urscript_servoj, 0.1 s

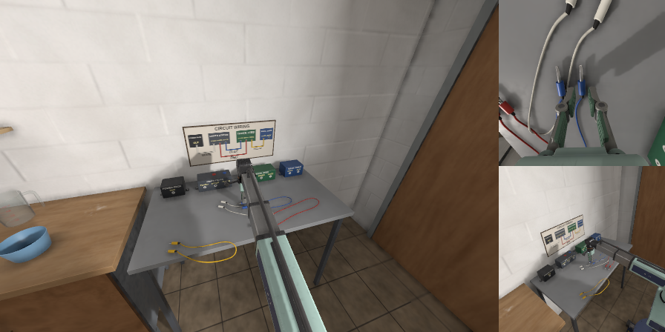R joints 4 99 114 164 0 -99 -89, 777 -45 875, -1 1 -100, 100 -8 -1, 22. Torso joints 503. Base. Camera 42 144 1519, 84 -25 -49, -29 -96 0
servoj([0.0647, 1.7195, 0.114, 0.164, 0.0079, -1.7259, -1.5541])
rq_move(197)
set_torso([0.503])
set_base([0.000, 0.000, 0.0000])

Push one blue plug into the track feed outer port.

servoj([0.0650, 1.6969, 0.112, 0.162, 0.0070, -1.7012, -1.5600])
